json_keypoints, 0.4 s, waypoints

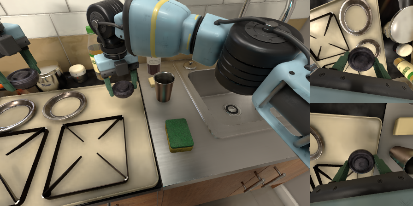R 613 6 918, 0 -1 -100, 28 -96 1, 70. L 620 264 994, 1 -1 -100, 86 -50 1, 70. Base. Head -12 45. Camera 219 -17 1231, 69 -15 -71, -21 -98 0
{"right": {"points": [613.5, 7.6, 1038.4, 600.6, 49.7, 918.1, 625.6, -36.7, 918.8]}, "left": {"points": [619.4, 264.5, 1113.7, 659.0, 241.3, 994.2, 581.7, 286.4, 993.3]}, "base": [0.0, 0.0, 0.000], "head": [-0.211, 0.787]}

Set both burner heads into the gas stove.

{"right": {"points": [616.2, -36.7, 1099.7, 605.8, -1.9, 979.4, 625.9, -74.0, 980.1]}, "left": {"points": [619.1, 264.4, 1114.5, 652.6, 244.8, 994.8, 587.6, 282.7, 994.1]}, "base": [0.1, -0.1, 0.000], "head": [-0.209, 0.786]}
